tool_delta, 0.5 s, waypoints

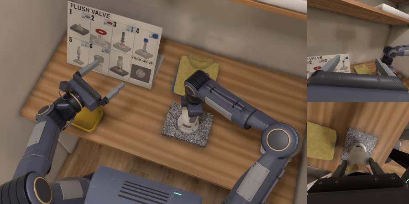R 138 1150 501, 0 100 0, 8 0 -100, 67. L -150 898 518, 69 7 72, 72 -2 -69, 110. Camera 1310, -1 91 43, 100 1 0

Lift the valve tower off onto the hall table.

R501501390500500499490 L500500500
